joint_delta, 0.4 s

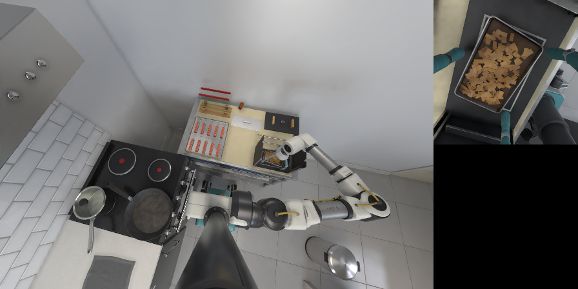R joints 89 83 -104 118 -98 77 50, 364 -356 44, 0 0 -100, -97 24 0, 136, tips 0 -75 199, 64 37 200, -64 37 199. Torso joints 405. Camera 42 -3 1045, 36 6 -93, 14 -99 -1

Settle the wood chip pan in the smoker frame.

R490495496496492486503499t500502500i499500500m501499500
